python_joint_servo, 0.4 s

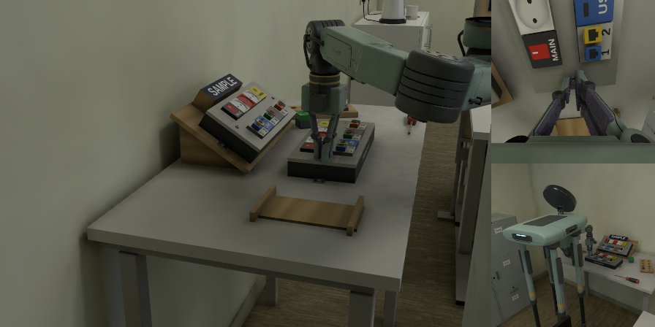R joints -70 96 79 135 78 93 40, 557 9 61, -1 0 -100, -96 28 1, 8. Torso joints 618. Base. Camera 495 1166 464, 18 -92 -35, -98 -19 -1
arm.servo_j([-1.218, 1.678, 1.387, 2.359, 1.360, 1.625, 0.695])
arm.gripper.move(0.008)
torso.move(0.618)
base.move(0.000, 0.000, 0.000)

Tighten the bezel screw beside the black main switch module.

arm.servo_j([-1.186, 1.606, 1.360, 2.351, 1.398, 1.697, 1.647])
arm.gripper.move(0.000)
